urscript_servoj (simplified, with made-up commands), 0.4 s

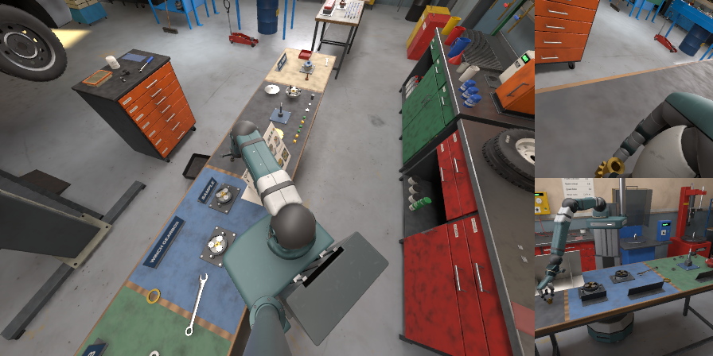R joints 13 83 70 -13 24, 715 -124 907, 14 22 -97, 85 -53 0, 5, tips 15 32 124, 16 60 125, 6 44 67. Torso joints 914. Base. Camera -6 132 1850, 41 -31 -86, -61 -79 0
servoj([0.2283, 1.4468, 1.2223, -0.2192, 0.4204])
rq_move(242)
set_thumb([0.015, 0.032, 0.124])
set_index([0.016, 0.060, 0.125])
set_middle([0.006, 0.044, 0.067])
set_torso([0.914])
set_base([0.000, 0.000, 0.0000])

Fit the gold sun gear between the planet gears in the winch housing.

servoj([0.2240, 1.4287, 1.2491, -0.2238, 0.4213])
rq_move(255)
set_thumb([0.016, 0.042, 0.121])
set_index([0.017, 0.052, 0.122])
set_middle([0.007, 0.044, 0.063])
set_base([0.000, 0.000, 0.0003])
